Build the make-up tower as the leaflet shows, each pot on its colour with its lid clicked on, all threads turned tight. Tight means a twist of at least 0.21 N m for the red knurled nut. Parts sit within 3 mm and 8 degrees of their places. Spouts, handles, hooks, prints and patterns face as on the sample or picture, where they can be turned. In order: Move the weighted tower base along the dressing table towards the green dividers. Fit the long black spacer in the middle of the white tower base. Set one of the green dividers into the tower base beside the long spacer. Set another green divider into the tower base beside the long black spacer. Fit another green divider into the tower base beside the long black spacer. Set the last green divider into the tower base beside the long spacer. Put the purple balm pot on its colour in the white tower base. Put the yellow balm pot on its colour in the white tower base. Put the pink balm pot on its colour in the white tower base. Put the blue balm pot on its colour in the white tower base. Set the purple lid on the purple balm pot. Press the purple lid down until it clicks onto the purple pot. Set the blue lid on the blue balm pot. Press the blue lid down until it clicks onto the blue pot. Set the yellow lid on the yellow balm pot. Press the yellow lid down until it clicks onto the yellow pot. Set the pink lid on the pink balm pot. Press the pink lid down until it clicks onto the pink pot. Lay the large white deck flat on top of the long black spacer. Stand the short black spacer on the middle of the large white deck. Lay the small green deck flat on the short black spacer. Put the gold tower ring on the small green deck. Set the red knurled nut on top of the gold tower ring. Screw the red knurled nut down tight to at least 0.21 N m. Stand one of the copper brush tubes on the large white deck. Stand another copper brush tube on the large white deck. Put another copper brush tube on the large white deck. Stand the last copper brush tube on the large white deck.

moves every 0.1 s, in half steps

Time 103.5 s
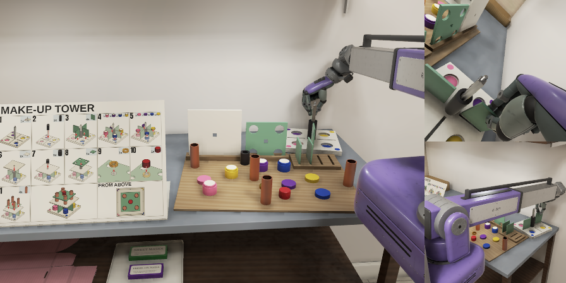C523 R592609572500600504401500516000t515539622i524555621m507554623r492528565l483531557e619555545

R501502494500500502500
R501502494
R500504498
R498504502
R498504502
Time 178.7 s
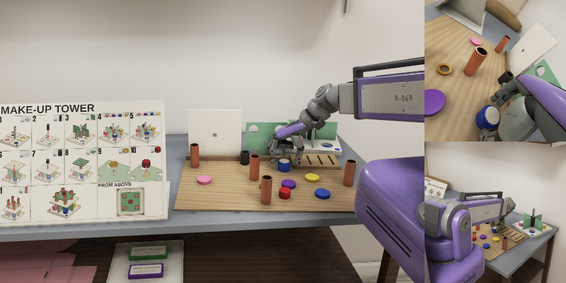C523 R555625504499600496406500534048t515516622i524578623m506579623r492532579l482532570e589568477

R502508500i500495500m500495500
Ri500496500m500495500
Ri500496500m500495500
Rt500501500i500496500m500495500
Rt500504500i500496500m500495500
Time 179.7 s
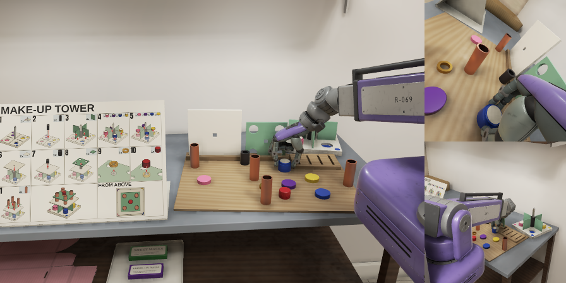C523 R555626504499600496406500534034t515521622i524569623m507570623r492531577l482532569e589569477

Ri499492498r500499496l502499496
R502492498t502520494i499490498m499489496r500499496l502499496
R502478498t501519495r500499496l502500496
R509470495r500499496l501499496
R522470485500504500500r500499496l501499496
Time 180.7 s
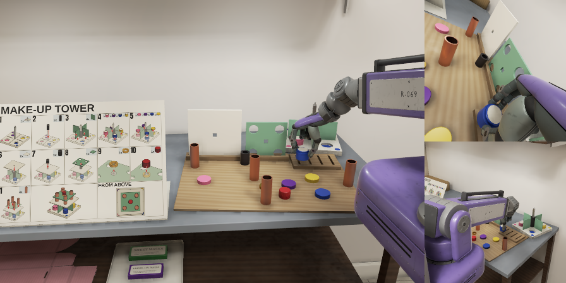C523 R570618508498600498429500570033t515521622i524569623m506569623r492528567l484530558e597561469

R559498553502574498500r500500496l500501499
R559498551502576500500
R559498547502576500500
R558498543502576498500
R558498541502576498500
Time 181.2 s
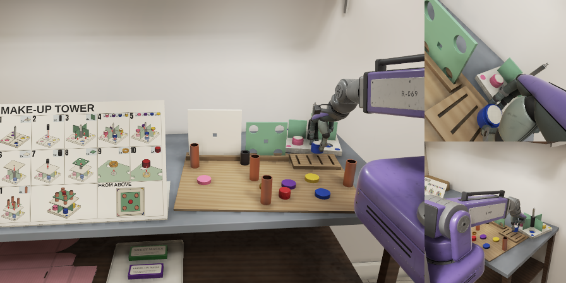C523 R583618519497600499480501598033t515521622i524569623m506569623r492528565l483531557e598561469

R560498539502576498500
R561500536502576500500
R560500539502576500500
R556500545502576498500
R546504557502574498500
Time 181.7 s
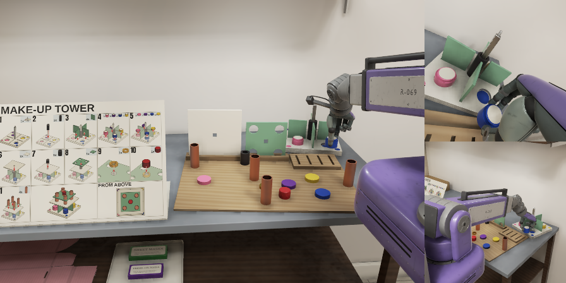C523 R599618531497600501550500587033t515521622i524569623m506569623r492528565l483531557e595562478

R529512569502568500500
R509518567500550500500
R493518553500528498500
R486512532500512498500
hold
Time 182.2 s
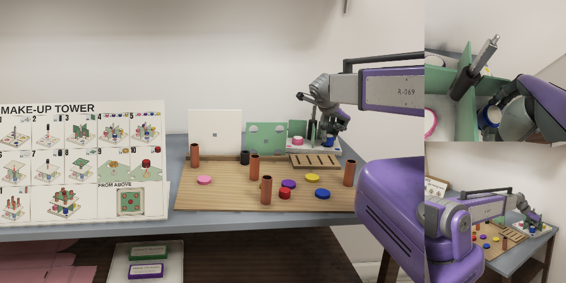C523 R600622544498600502574500568033t515521622i524569623m506569623r492528565l483531557e589566496

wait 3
R502498500
hold
R502500500
R502504500
R502508500
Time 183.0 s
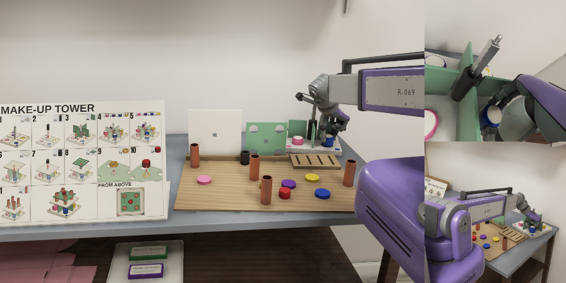C523 R600622544498600502574500568033t515521622i524569623m506569623r492528565l483531557e588566497

R502510498
R502510498
R502510498
R502512500
R502508500
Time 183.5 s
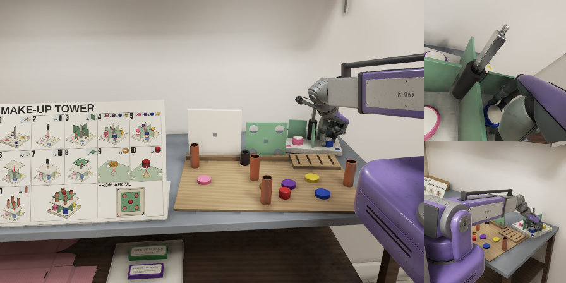C523 R600626544498600502574500568033t515521622i524569623m506569623r492528565l483531557e588569497

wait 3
R502506498i498490498m501490497r499501498
R502508498
R502498500
hold
hold
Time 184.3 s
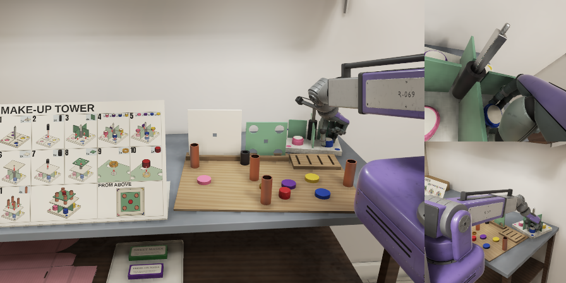C523 R600626544498600502574500568033t515521622i524569623m506569623r492529564l483531557e588569497

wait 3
Rt502519495m499490497
R500500498t501509498i499495499m500495499r500500499
R500498498t500499500i500501500m501500500r501500500l501500500
Rm500501500r499500500l500500499
Ri500501500m500501500r499500500l499500500
Rt500500499i500501500m500501500r499500500l500500501
Rt500499500i500502500m500502500l500500501
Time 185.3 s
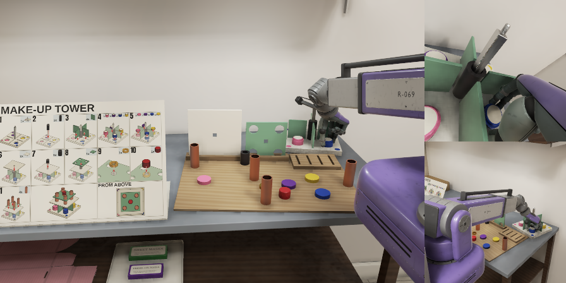C523 R600625544498600502574500568037t515519622i524571623m507571623r491529565l482531556e588569497

Rt500495500i500506500m500506500r500500501l501500502
Rt500496500m500506499r500500505l500500505
Rt500498500m500505500r500499506l500500509
Rt500501500i500502500r500502508l500500506
Rr500502506l500501508
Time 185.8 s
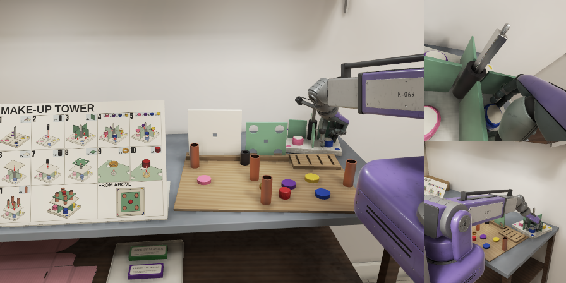C523 R600626544498600502574500568047t515516622i524577623m507578623r492529573l482531564e588569497

Rr500502505l500501506
Rl500501506
Rr500501502l500501502
Rl500501502
R502496500r500500501
R502486498
